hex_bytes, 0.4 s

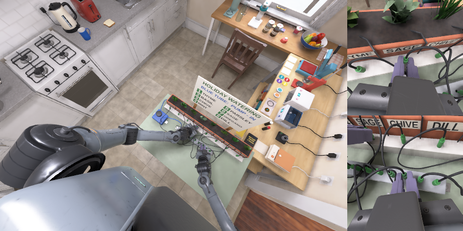R 229 940 52, 21 71 67, 95 0 -30, 10. L 186 937 208, 60 70 39, 54 0 -84, 9. Base. Camera 1891, 0 95 31, 100 0 0

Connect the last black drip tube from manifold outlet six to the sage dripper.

7977FC8537FB7E97FCFF77907F684780E7E780CFF5800800800
